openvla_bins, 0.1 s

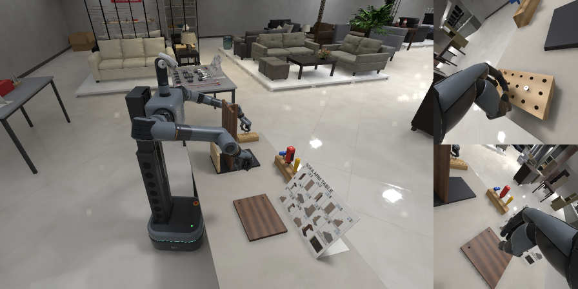R 127 117 1143, 2 83 55, 83 -32 45, 10, tips 17 33 123, 25 60 125, 6 60 125, -14 61 121. L 258 -117 1983, 0 83 56, -89 -25 37, 0, tips 17 -35 107, 25 -54 109, 6 -45 66, -13 -41 58. Base. Camera 1799, -1 -83 -56

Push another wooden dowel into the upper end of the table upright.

128 128 128 128 128 128 27 128 128 128 128 128 128 128 128 128 128 128 128 127 120 122 128 128 128 0 128 128 128 128 128 128 128 128 128 128 128 128 128 128 128
